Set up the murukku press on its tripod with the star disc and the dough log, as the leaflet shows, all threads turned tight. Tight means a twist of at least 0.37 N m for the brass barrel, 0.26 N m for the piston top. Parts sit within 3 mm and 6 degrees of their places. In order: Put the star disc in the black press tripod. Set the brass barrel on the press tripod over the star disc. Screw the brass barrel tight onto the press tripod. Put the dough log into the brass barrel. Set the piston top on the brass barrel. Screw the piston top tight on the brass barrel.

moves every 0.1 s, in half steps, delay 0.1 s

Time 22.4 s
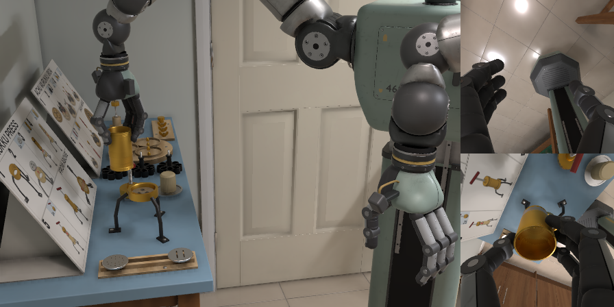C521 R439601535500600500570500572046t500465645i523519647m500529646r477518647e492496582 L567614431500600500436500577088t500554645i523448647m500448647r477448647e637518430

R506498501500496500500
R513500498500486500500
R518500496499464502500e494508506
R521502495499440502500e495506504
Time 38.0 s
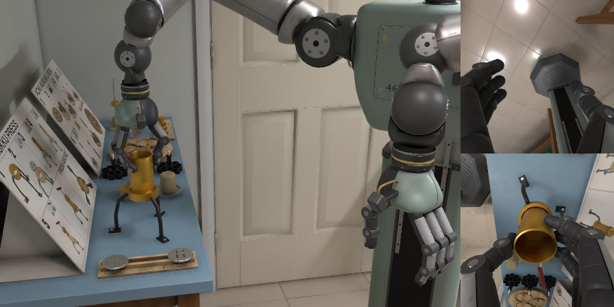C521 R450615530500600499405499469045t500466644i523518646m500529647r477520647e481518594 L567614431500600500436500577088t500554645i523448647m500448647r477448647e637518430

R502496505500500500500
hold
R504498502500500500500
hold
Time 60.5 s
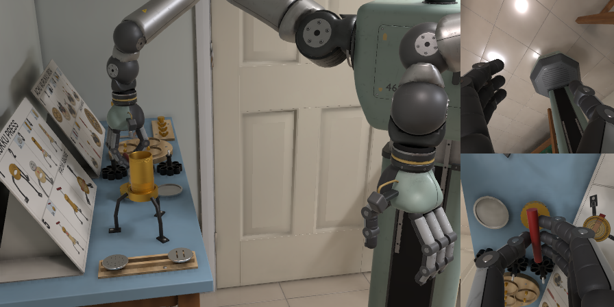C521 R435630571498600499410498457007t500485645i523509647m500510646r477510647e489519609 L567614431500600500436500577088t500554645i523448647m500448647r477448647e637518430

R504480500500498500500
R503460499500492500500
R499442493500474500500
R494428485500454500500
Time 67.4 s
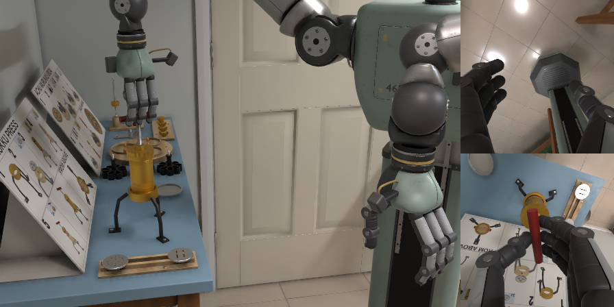C521 R450589530501600497550497414006t500486644i523508647m500509646r477510647e492501593 L567614431500600500436500577088t500554645i523448647m500448647r477448647e637518430

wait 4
Rt500510496r500492496
R504498502t500505498i500497499m500497499r500496498
R504500502500502500500t500499500i500501500m500500501r500500501
Rm500501500r500501500
R504498502500502500500i500501500
R504496502500502500500t500499500i500501500m500501499r500501499
R504492502500502500500t500498500i500502500m500502500r500502500
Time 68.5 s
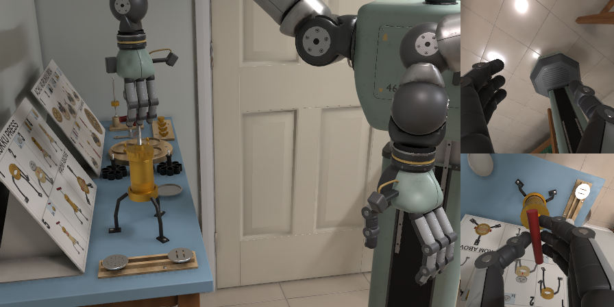C521 R450589530501600497549497413009t500484645i523510647m500511647r477511647e491501593 L567614431500600500436500577088t500554645i523448647m500448647r477448647e637518430

R504490505504500502500t500494500i500506500m500507500r500506500
R507490508505496503500t500491500i500512500m500512500r500512500
R516492504t500489500i500513499m500514499r500515499
R526496498t500488500i500514499m500512499r500513499e511486497
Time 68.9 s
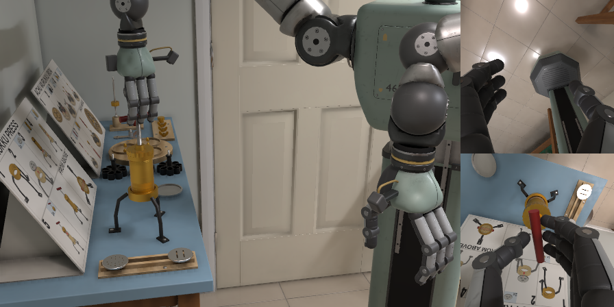C521 R450588531501600500550499413019t500480645i523515647m500517647r477517647e492500592 L567614431500600500436500577088t500554645i523448647m500448647r477448647e637518430

R532498495t500487500i500513500m500511500r500511500
R540498490t500487500i500512500m500511500r500509500
R547498476t500487500i500512500m500511500r500510500
R552498462t500487500i500512500m500512500r500511500
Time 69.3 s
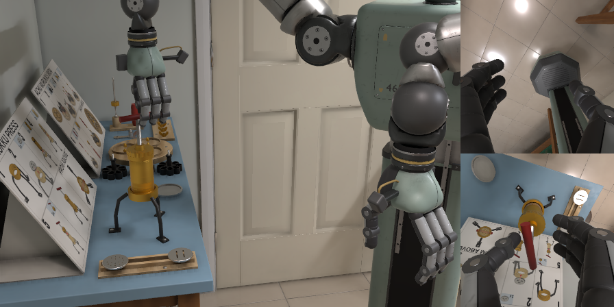C521 R457588529500600500550500413047t500466645i523531647m500531646r477531646e494498593 L567614431500600500436500577088t500554645i523448647m500448647r477448647e637518430

R546498448500502500500t500487499i500512500m500512500r500512500
R532498438500504500500t500485499i500512500m500512500r500512500
R506498435500504500500t500484499i500512500m500512500r500512500
R483498439500504500500t500483499i500512500m500512500r500512500
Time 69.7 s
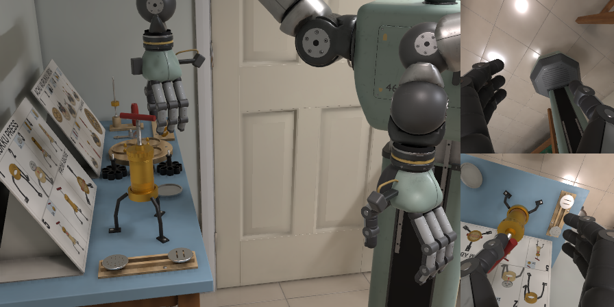C521 R465588519500600500549500413079t500448644i523545647m500545646r477545647e493497587 L567614431500600500436500577088t500554645i523448647m500448647r477448647e637518430

R462500457498504499500t500484498i500512500m500512500r500512500
R449500477497506501500t500487498
R443500501497506501500
R445498522500504500500
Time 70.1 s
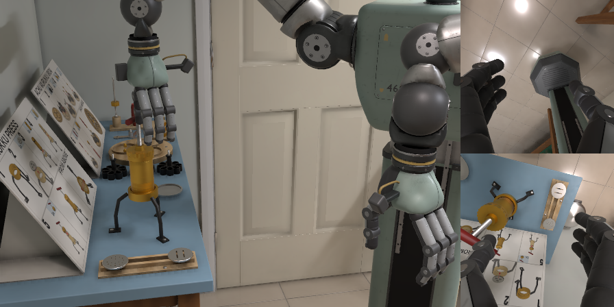C521 R458588509500600500545500411109t500431644i523558647m500558647r477558647e490496576 L567614430500600500436500577088t500554645i523448647m500448647r477448647e637518430

R457498541500504500500t500496499
R473500554499506502500t500497499
R498498558499506502500t500499500
R518498555502506501500
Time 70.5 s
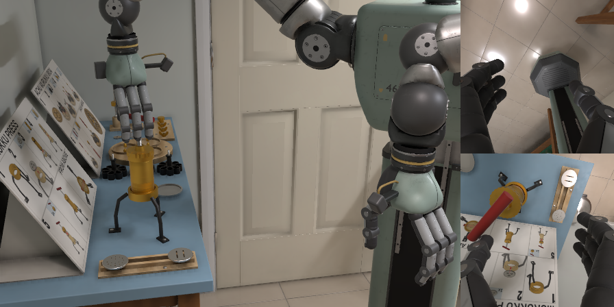C521 R448589515501600500541499409113t500429643i523560647m500560646r477560647e489498578 L567614431500600500436500577088t500554645i523448647m500448647r477448647e637518430

R536498542502506501500t500501501
R549498527500506500500t500502501
R556498505500506500500t500503501
R555500487500506500500t500504501
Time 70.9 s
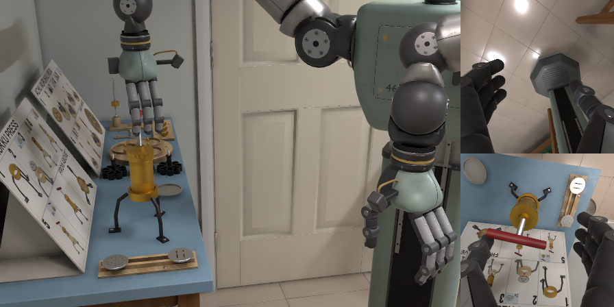C521 R454589525500600500537500407112t500430644i523560647m500560646r477560647e491499589 L567614431500600500436500577088t500554645i523448647m500448647r477448647e637518430

R543500467500506500500t500504501
R528498452501506498500t500505501
R510498444501506498500t500506501
R489498441500506500500t500506501
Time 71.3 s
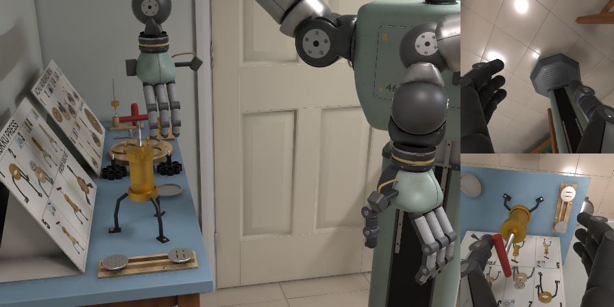C521 R463589518500600500533500406111t500431644i523560647m500560646r477560647e491499586 L567614431500600500436500577088t500554645i523448647m500448647r477448647e637518430

R468498453499506502500t500506501
R454498468497506501500
R447498489498504499500t500505501
R444500511500504500500
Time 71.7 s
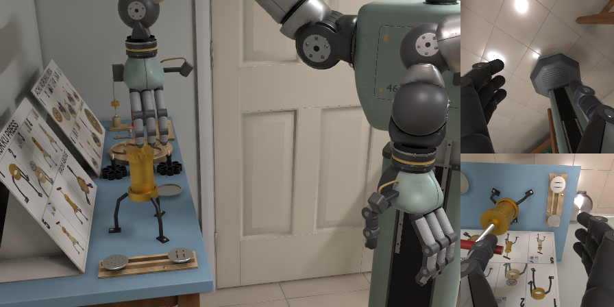C521 R457589508500600500528500404107t500435645i523560647m500560646r477560647e489497575 L567614431500600500436500577088t500554645i523448647m500448647r477448647e637518430

R453500532
R466498545499502502500t500499500
R486498551t500497500e504502530
R503498549t500495499
